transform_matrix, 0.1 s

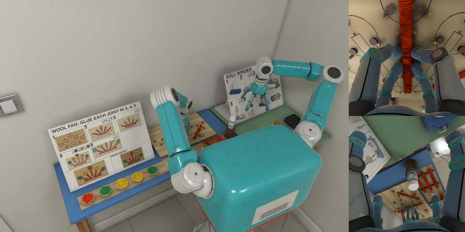R 378 -273 1019, -1 0 -100, -37 93 0, 126, tips 0 -73 123, 72 0 123, 0 72 123, -72 0 123. L 511 78 826, 7 1 -100, 76 -65 5, 20, tips 0 17 123, 18 0 123, 0 -17 123, -18 0 122. Base. Camera -418 555 1834, 69 -32 -65, -41 -91 2
right matrix: -0.929 -0.369 -0.008 0.378 -0.369 0.929 -0.002 -0.273 0.008 0.002 -1.000 1.019; gripper: 0.126; thumb: 0.000 -0.073 0.123; index: 0.072 0.000 0.123; middle: 0.000 0.072 0.123; ring: -0.072 0.000 0.123
left matrix: 0.645 0.760 0.073 0.511 0.762 -0.648 0.009 0.078 0.054 0.050 -0.997 0.826; gripper: 0.020; thumb: 0.000 0.017 0.123; index: 0.018 0.000 0.123; middle: 0.000 -0.017 0.123; ring: -0.018 0.000 0.122
base: 0.000 0.000 0.000

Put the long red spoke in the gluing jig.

right matrix: -0.929 -0.369 -0.008 0.378 -0.369 0.930 -0.001 -0.273 0.008 0.001 -1.000 1.019
left matrix: 0.644 0.761 0.077 0.509 0.763 -0.647 0.008 0.078 0.056 0.054 -0.997 0.825; gripper: 0.005; thumb: 0.000 0.014 0.122; index: 0.014 0.000 0.122; middle: 0.000 -0.014 0.122; ring: -0.015 0.000 0.121
